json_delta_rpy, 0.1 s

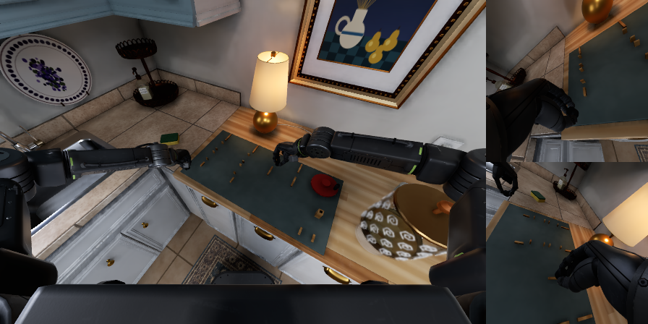R 512 -147 164, -8 16 -98, 89 45 1, 9, tips 12 28 104, 20 52 106, 4 47 105, -8 35 48, -18 35 43. L 544 238 99, 0 0 -100, -100 9 0, 11, tips 12 -26 104, 20 -50 106, 5 -49 105, -8 -35 48, -18 -35 43. Base. Head 0 52. Camera 118 -11 663, 62 1 -79, 0 -100 -1

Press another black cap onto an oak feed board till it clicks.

{"right": {"position": {"x": 5.4, "y": -19.7, "z": 11.1}, "rotation": {"roll": -0.1, "pitch": -0.1, "yaw": -0.5}, "grip": 0.00, "middle": {"middle_x": 1.0, "middle_y": 0.8, "middle_z": 1.0}}, "left": {"position": {"x": -12.4, "y": -0.2, "z": 4.9}, "rotation": {"roll": 0.0, "pitch": -0.1, "yaw": 3.0}, "grip": 0.00}}
